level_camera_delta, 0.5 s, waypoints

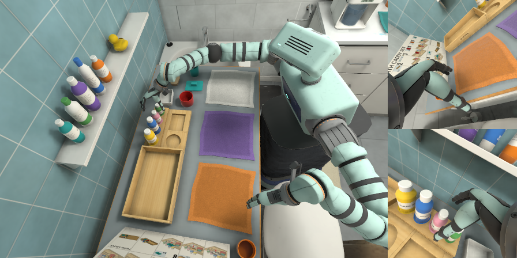R -280 767 558, -4 93 -36, -100 0 9, 81, tips 13 -10 103, 18 86 105, 3 89 105. L 152 750 130, 0 100 0, 98 0 18, 81, tips 13 10 103, 18 -89 104, 3 -89 105. Base. Camera 1693, -10 86 49, 99 11 0

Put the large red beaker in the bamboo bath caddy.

R545474541509497500500t500499500i500503499m500501500 L500500500500500500500 B500500500
